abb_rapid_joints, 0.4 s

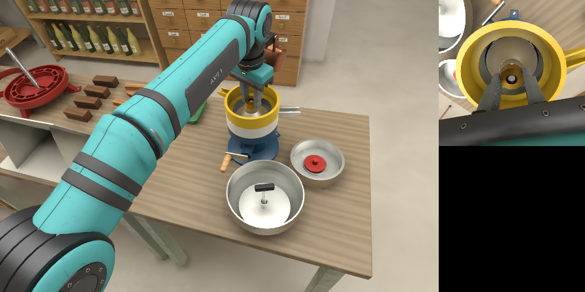R joints 19 22 70 0 87 16, 836 -269 209, 0 0 -100, 57 82 0, 33. Camera 274 -342 721, 60 20 -78, 18 -98 -12
MoveAbsJ [19.1,22.0,70.2,-0.1,87.4,16.0], vmax, fine, tool0;
g_MoveTo 32.7;

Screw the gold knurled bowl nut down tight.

MoveAbsJ [19.1,21.9,70.4,-0.1,87.5,54.4], vmax, fine, tool0;
g_MoveTo 0.4;
